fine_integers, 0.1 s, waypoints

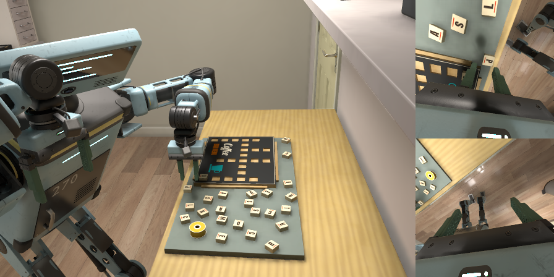R 367 -227 1136, 0 0 -100, 0 -100 0, 110. L 344 239 868, 0 -1 -100, -94 -35 0, 36. Base. Camera 929 -628 1505, -45 78 -44, 88 47 -7
36737,-22743,113573,31416,-7,11,11000,34435,23910,86796,25809,-17825,128,3577,0,0,0

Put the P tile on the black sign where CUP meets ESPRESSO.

36735,-22723,113564,31418,-7,8,11000,34197,23141,86327,25763,-18077,223,3577,2,-20,10
